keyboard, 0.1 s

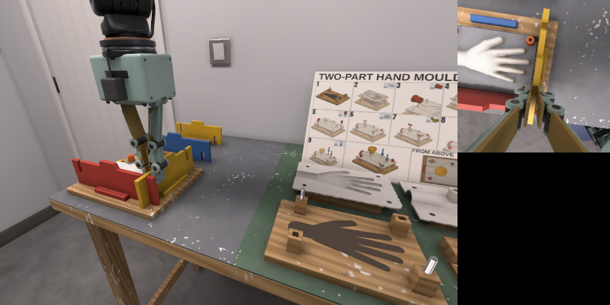R -173 229 411, 0 100 0, 92 0 -39, 9. Camera 308, -1 41 91, 100 2 0

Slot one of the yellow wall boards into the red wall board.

> z15
